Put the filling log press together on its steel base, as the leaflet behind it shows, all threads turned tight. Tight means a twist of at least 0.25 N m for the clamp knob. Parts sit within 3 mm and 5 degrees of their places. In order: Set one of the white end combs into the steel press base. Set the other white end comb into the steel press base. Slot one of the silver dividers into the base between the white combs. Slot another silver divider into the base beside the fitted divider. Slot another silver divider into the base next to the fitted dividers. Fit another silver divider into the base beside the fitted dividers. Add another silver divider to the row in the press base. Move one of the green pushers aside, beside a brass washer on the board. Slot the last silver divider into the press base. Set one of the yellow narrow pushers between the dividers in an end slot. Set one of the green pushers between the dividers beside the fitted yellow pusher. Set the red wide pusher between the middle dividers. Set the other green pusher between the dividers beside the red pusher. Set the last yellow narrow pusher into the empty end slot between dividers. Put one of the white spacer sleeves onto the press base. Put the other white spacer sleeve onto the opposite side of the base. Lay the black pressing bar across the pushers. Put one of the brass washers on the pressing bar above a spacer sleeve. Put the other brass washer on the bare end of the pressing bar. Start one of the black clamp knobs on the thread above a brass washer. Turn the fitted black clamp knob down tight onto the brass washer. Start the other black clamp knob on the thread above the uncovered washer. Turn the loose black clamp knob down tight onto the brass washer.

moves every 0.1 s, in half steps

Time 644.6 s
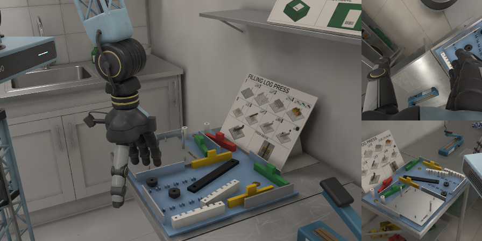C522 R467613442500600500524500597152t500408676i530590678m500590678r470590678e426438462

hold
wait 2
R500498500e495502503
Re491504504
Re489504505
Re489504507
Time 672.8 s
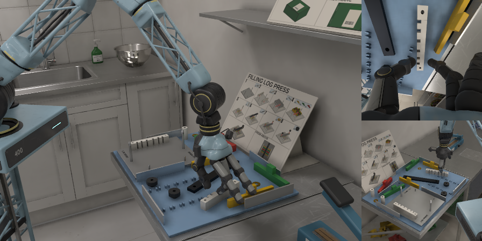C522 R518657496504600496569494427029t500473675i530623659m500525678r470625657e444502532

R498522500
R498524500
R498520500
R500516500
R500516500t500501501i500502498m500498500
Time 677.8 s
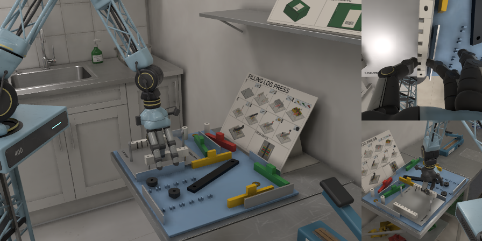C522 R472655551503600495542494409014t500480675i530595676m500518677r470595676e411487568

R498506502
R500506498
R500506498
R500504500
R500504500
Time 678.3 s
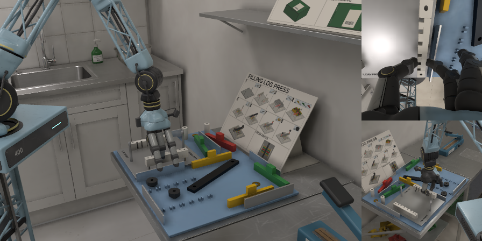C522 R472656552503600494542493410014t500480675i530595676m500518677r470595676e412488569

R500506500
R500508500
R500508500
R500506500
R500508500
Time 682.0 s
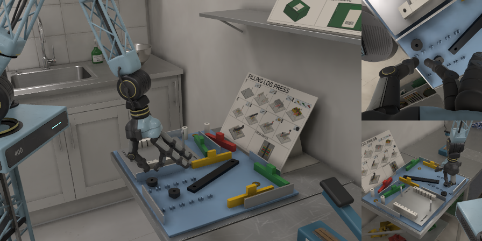C522 R469649518511599499599489490011t500481676i530622660m500516678r470622659e413476531

R493502440500450500500i500505496e505498441
R493502440500450500500i500502498e505498441
R495506440500452498500e510502443
R495512440500458498500e514506444
R495518450500466500500e517512449
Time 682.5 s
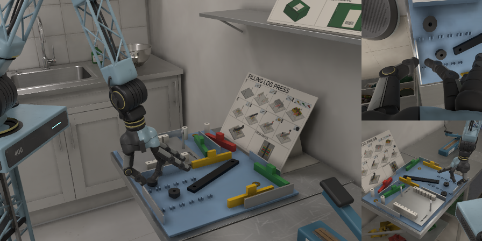C522 R468651502512599504594488532012t500481676i530625657m500517678r470622659e415476515

R498524464500476500500
R500522480500486500500
R500514492500492500500
R498506498
hold
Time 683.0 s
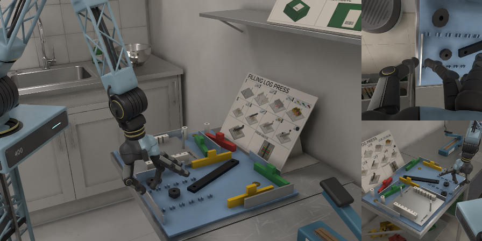C522 R467655498511599506590488541012t500481676i530625657m500517678r470622659e418479507

hold
R500500500
hold
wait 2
R502510500
R502520502
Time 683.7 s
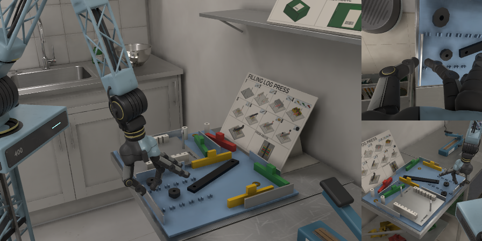C522 R468657498511599506590488541012t500481676i530625657m500517678r470622659e419480507

R503522503500498500500
R503518503
R500516502
R500514500t500502500m500498500r500503498
R500510500t500505500m500495500
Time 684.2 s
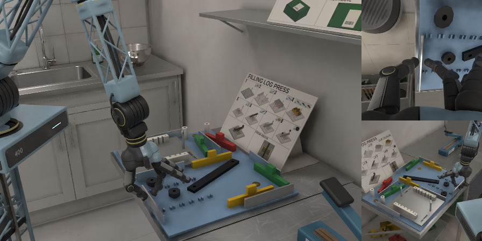C522 R468661499511599506590488542011t500482676i530625657m500516678r470623658e423483504

R500506500t500505500
R500504500t500505500m500495500
Rt500505500m500495500
R498502500t500501500m500499500
Rt500511494i500496503m500482491r500497503
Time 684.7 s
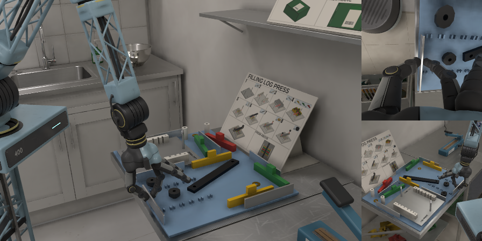C522 R468662499511599506590487542002t500487676i530625657m500512679r470624657e424484503

Rt500522488i500493506m500466480r500493506
Rt500529483i500493506m500456470r500493506
Ri500492506m500457471r500492506
Rt500528484i500492506r500492506
Ri500492506r500492506
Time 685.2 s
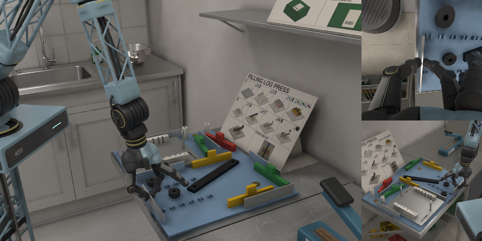C522 R468662499511599506590488542000t500489675i530614665m500510677r470615665e424484503

Ri500492505r500492505
R500498500i500492505r500492505
R500488500i500492505m500457471r500492505
R500474502i500492505r500492505
R502458508
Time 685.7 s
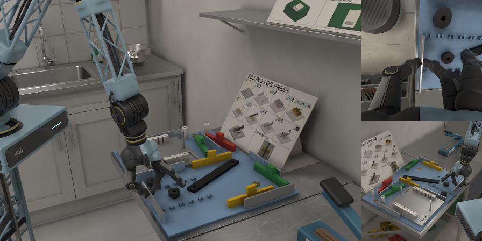C522 R468659499511599506590487542000t500489675i530601674m500510677r470601674e422482505

R503444522
R507442552e451466556
R510446580e454470551
R513460595500500502500e465480547
R514474599
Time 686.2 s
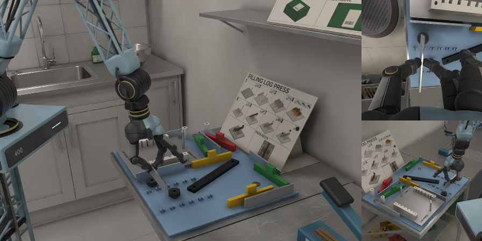C522 R470646515511599506590488542000t500489675i530599675m500510677r470599675e411474517

R515486603
R516490607
R516494607502500500500
R514498608
R514500608
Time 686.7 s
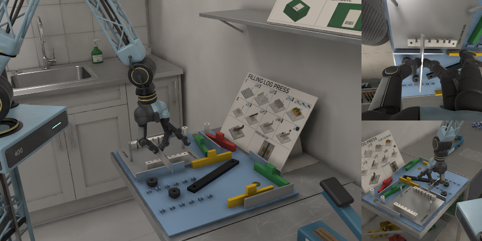C522 R474644546510599506590488541000t500489675i530599675m500510677r470599675e409475534

R514500608
R516500607
R514500608502502500500
R514500608
R515500605502500500500
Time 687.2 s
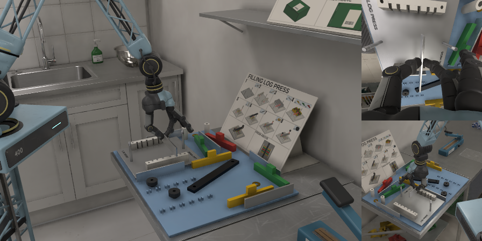C522 R478644575510599506591488540000t500489675i530599675m500510677r470599675e409479551

R512502592e498520556
R510508574
R506514546
R505520521
R502518508
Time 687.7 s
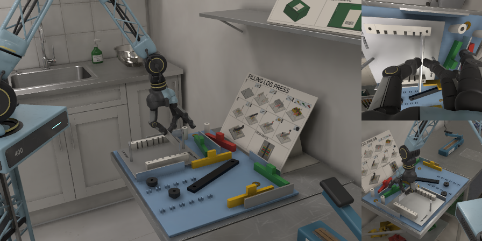C522 R480648589510599507591488541000t500489675i530599675m500510677r470599675e410484562

R498514502
hold
hold
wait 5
R500500500
R500502500502498500500
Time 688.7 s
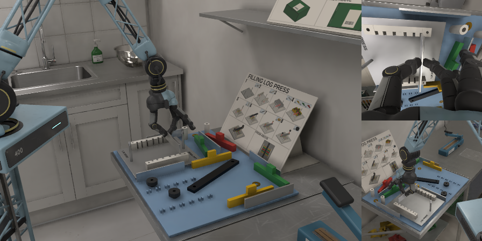C522 R480649589510599507591488541000t500489675i530599675m500510677r470599675e412485562

R500504502
R502504500
R500504500
R500504498
R500506498
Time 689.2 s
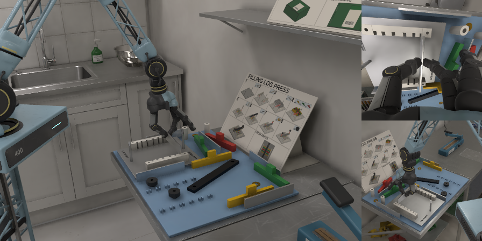C522 R480651589510599508590487541000t500489675i530599675m500510677r470599675e413485561

R502504498
R502504498
R500504498498500498500
R498504500495500497500
R498504502
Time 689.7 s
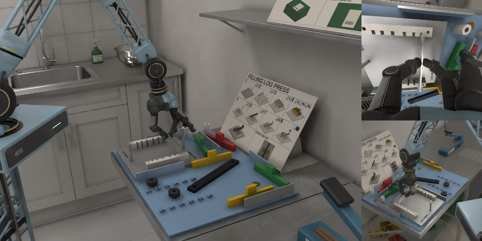C522 R480652589511599506590487541000t500489675i530599675m500510677r470599675e413486563

R500504502498500498500
R500506500498500498500
R498506502498500498500
R498508500
R500508498
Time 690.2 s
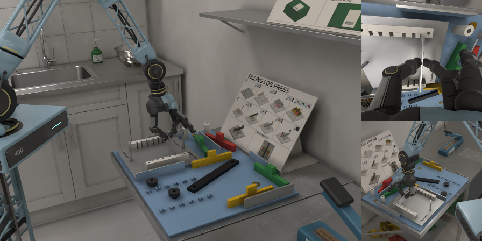C522 R480654589512599505590487542000t500489675i530599675m500510677r470599675e413488566

R500510498
R500510500
R500510500
R500510500
R500510500
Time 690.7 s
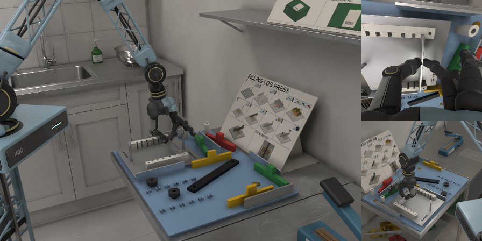C522 R480657589512599505590487542000t500489675i530599675m500510677r470599675e415489567

R500510500
R500508500t500527485i500500499m500457470r500500499
R500506500
Ri500499500r500499500
Ri500496501r500496501
